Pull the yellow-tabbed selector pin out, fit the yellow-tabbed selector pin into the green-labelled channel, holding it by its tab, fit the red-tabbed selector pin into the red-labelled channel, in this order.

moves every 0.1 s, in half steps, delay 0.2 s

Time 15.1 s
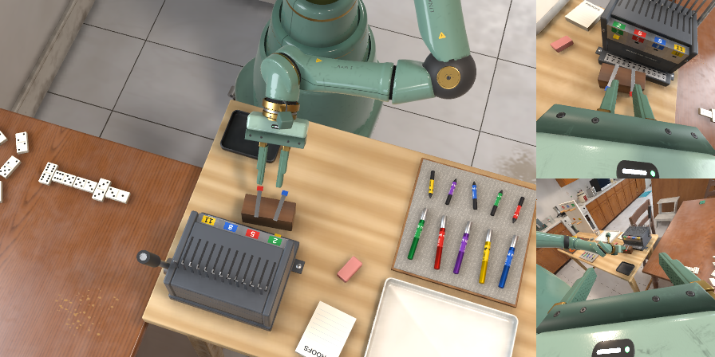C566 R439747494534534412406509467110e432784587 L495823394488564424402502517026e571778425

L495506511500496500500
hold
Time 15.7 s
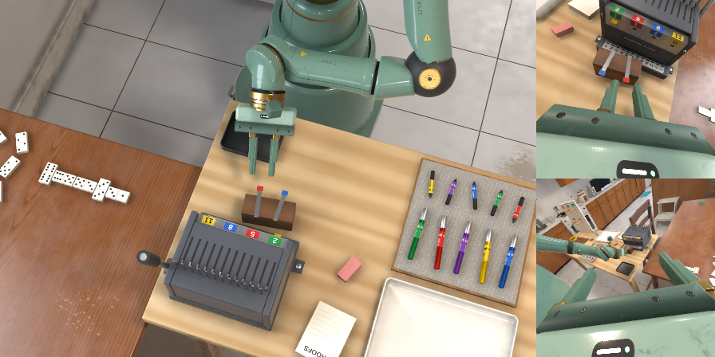C566 R439747494534534412406509467110e432784587 L493825398491564424401501512026e568782428

L497528481
L496524482
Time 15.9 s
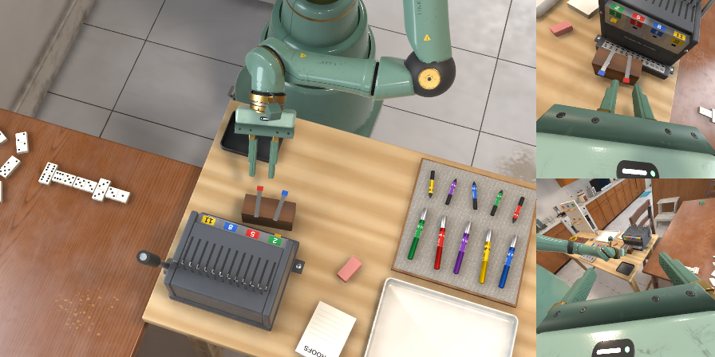C566 R439747494534534412406509467110e432784587 L492827396491564424401501512026e568781428

L499516487
L500510492502500501500
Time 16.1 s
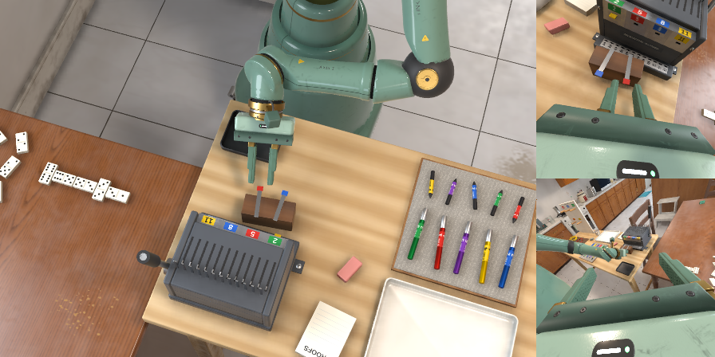C566 R439747494534534412406509467110e432784587 L492830394491564424401501512026e567781427

L501504496
L501502498
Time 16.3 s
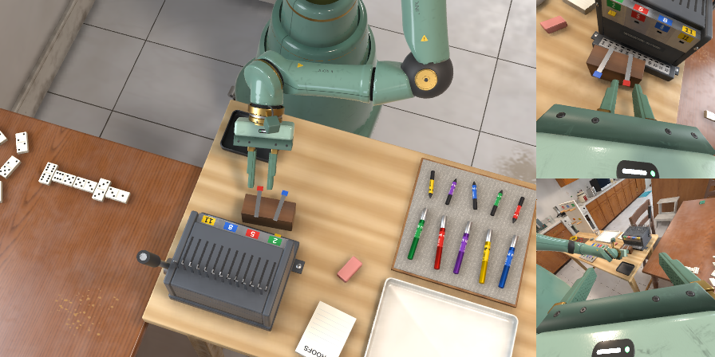C566 R439747494534534412406509467110e432784587 L492831394491564424401501512026e567781427

hold
L500500500500500500474
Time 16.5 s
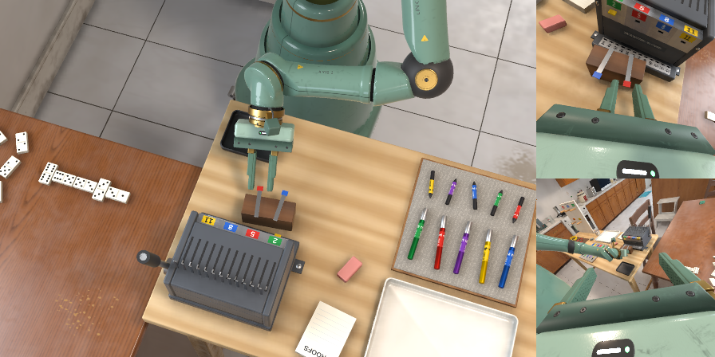C566 R439747494534534412406509467110e432784587 L492832393491564424401501512026e567781427

hold
hold
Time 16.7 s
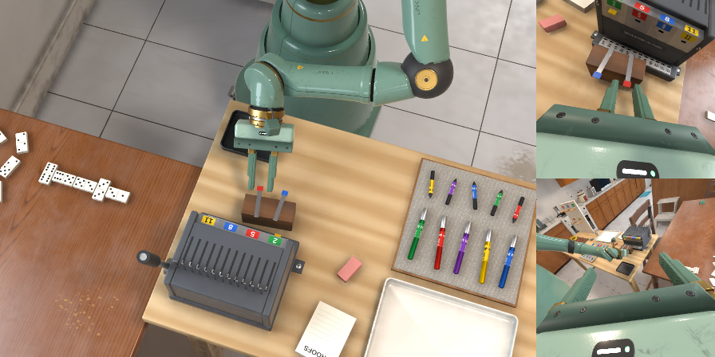C566 R439747494534534412406509467110e432784587 L492832393491564424401501512017e567781427

hold
hold
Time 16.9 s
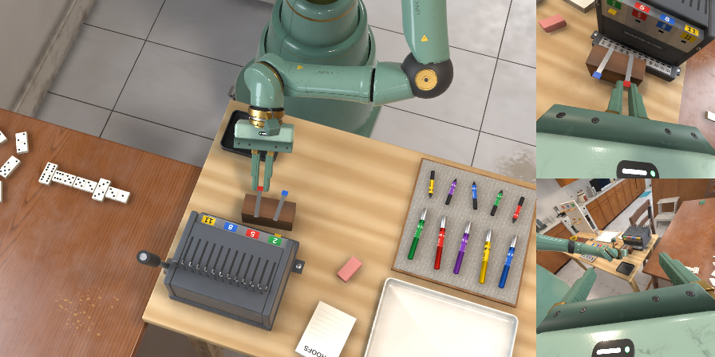C566 R439747494534534412406509467110e432784587 L492832393491565424401501512011e567781427

hold
L502482501
L503466497500504500500
L512456487501514498500
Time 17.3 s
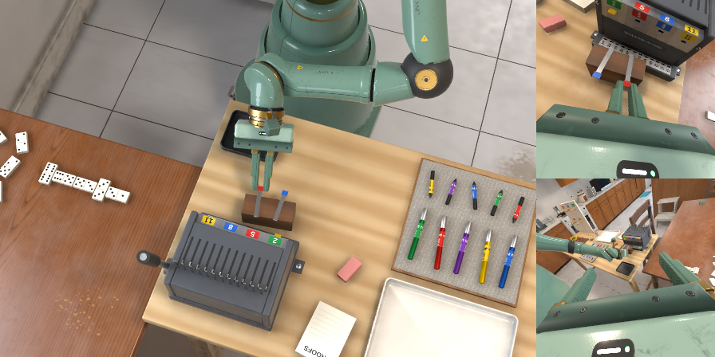C566 R439747494534534412406509467110e432784587 L492831393491564424401501512011e567781427

L519454474501524498500
L518470470500524500500
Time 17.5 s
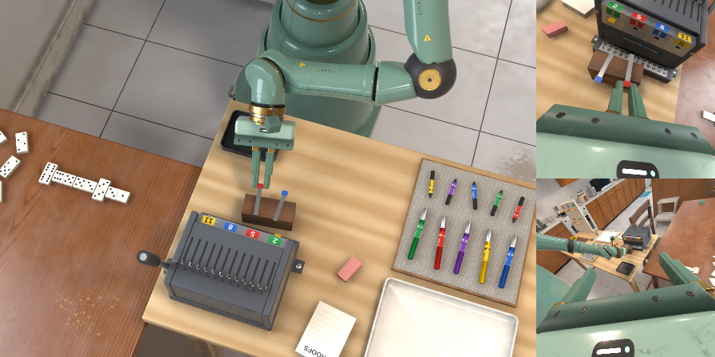C566 R439747494534533412406509467110e432784587 L493826392488565425401502517011e570778425

L512490472500520500500
L506502479500514500500
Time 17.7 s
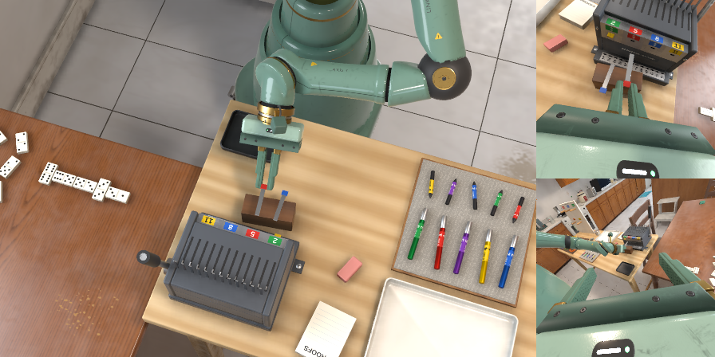C566 R439746494534533412406509467110e432784587 L495822389482565426403502526011e575772421

L500504484500508500500
L500504492500504500500
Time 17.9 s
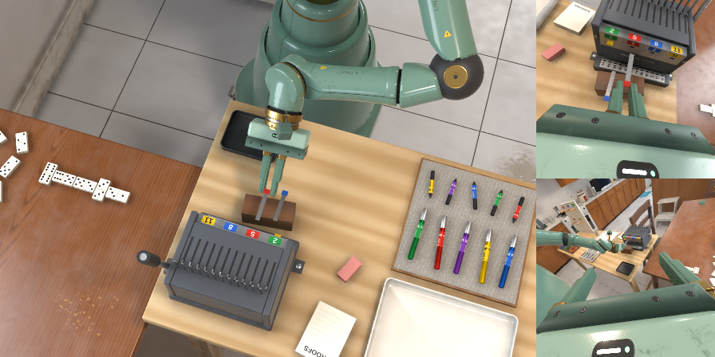C566 R439747494534533412406509467110e432784587 L495823386478565427405502531011e577768419

hold
hold
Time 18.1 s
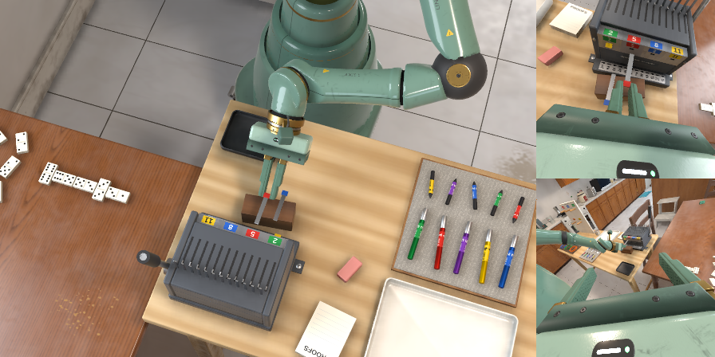C566 R439747494534533412406509467110e432784587 L495823385477565428405502532011e578768419

hold
L498498493
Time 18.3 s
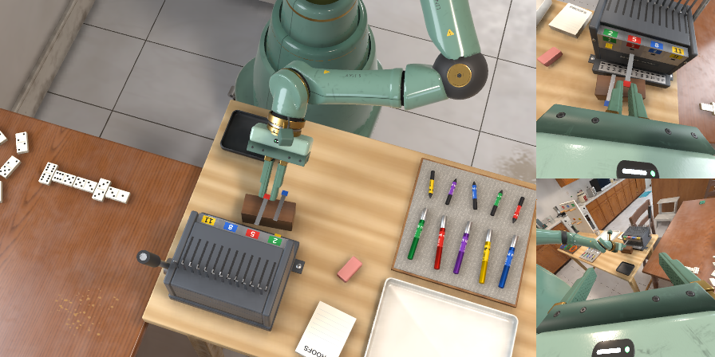C566 R439747494534534412406509467110e432784587 L495823385477565428405502533011e578768419

L497496487
L497498487
L497502489
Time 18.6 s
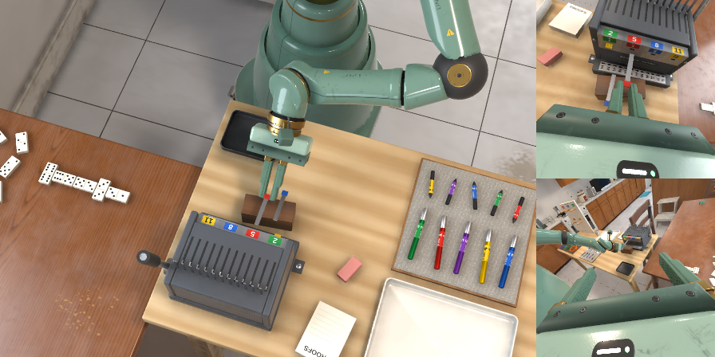C566 R439747494534534412406509467110e432784587 L495823384477565428405502533011e577767418

L498504491
L498504493
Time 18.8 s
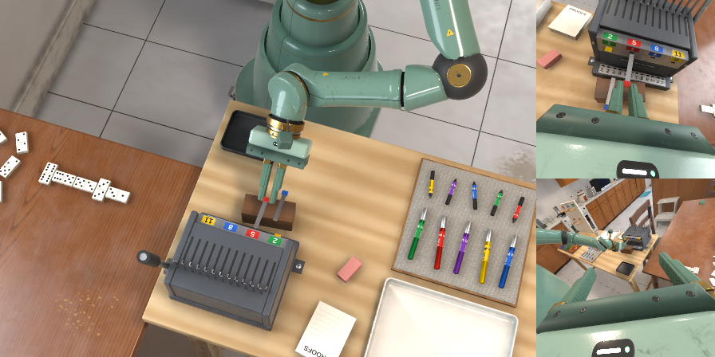C566 R439747494534534412406509467110e432784587 L495823383477565428405502532011e577767418

L498502493
L498500493
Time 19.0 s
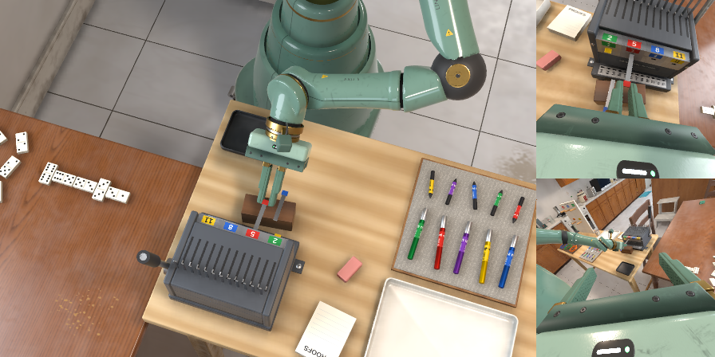C566 R439747494534534412406509467110e432784587 L495824382477565428405502532011e577767418

L498498493
L498498493
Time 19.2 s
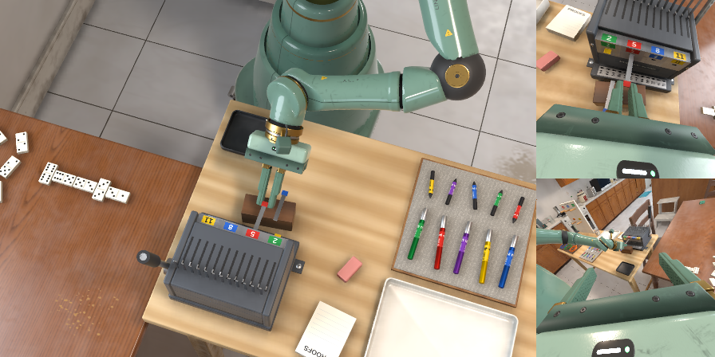C566 R439747494534534412406509467110e432784587 L494824381477565428405502532011e576767418

L499498496499500502500
L500498500
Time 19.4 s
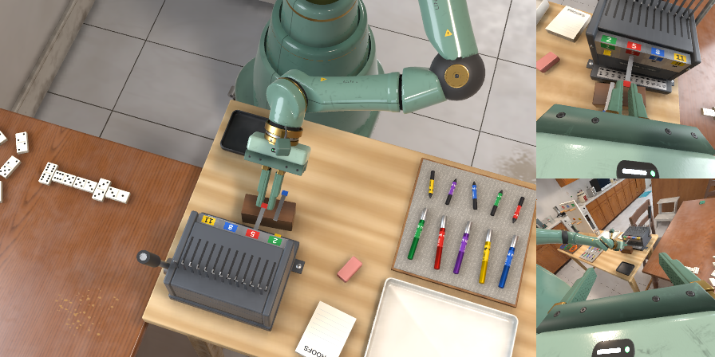C566 R439747494534534412406509467110e432784587 L494824380477565428405502532011e576767418

hold
hold
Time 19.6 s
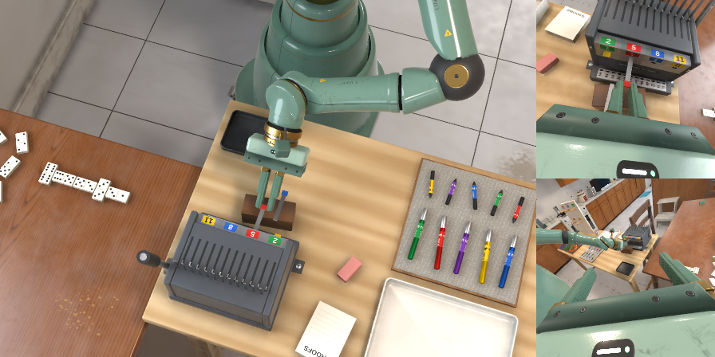C566 R439747494534534412406509467110e432784587 L494824380476565428405502532011e576767418

hold
L498498491
L494498482
